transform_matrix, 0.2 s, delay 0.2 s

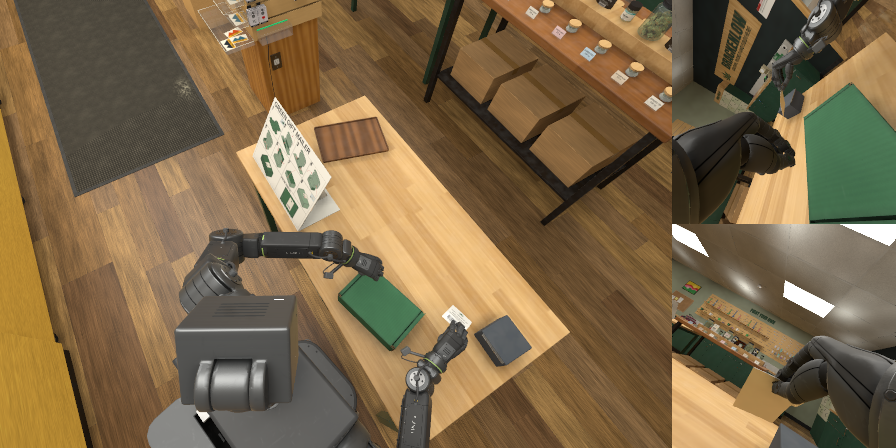R 511 -196 178, 82 15 -56, 57 -8 82, 0, tips 13 34 104, 18 41 105, 4 44 105, -10 42 102, -23 40 91. L 446 72 170, 25 -19 -95, -36 89 -27, 0, tips 13 -38 105, 18 -46 106, 3 -42 105, -11 -42 102, -23 -44 92. Base. Camera 119 -78 1219, 31 31 -90, 72 -69 1
right matrix: -0.080 0.572 0.817 0.511 0.985 -0.078 0.151 -0.196 0.150 0.817 -0.557 0.178; gripper: 0.000; thumb: 0.013 0.034 0.104; index: 0.018 0.041 0.105; middle: 0.004 0.044 0.105; ring: -0.010 0.042 0.102; little: -0.023 0.040 0.091
left matrix: -0.900 -0.356 0.251 0.446 -0.406 0.894 -0.188 0.072 -0.158 -0.271 -0.949 0.170; gripper: 0.000; thumb: 0.013 -0.038 0.105; index: 0.018 -0.046 0.106; middle: 0.003 -0.042 0.105; ring: -0.011 -0.042 0.102; little: -0.023 -0.044 0.092
base: 0.000 0.000 0.000

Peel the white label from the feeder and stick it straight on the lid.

right matrix: -0.174 0.575 0.800 0.460 0.973 -0.023 0.229 -0.100 0.150 0.818 -0.555 0.180; thumb: 0.016 0.049 0.098; index: 0.017 0.035 0.102; middle: 0.004 0.040 0.104; ring: -0.010 0.042 0.101
left matrix: -0.900 -0.356 0.251 0.446 -0.406 0.894 -0.188 0.072 -0.158 -0.272 -0.949 0.170; gripper: 0.001; thumb: 0.013 -0.041 0.103; index: 0.018 -0.044 0.105; middle: 0.003 -0.041 0.105
